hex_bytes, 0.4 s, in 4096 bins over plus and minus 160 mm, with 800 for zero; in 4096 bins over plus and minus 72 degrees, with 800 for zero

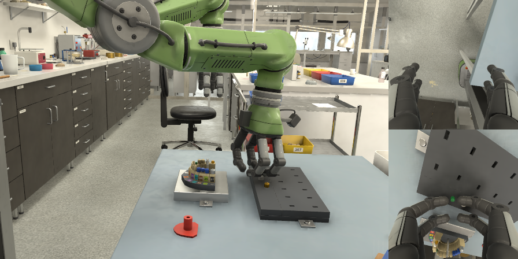R 130 274 737, -12 99 -5, 41 0 -91, 14, tips 18 -15 131, 18 15 130, -18 14 131, -18 -15 130. L 49 141 1097, 0 100 0, 9 0 -100, 126, tips 18 74 147, 18 -74 147, -18 -74 147, -18 74 147. Base. Camera 298, 1 24 97, 100 -2 0

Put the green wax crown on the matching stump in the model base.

8018057FF800800800FA78008487F48007B28018007B27F48008457FD800800800800800800000800800800800800800800800800800800800800800800
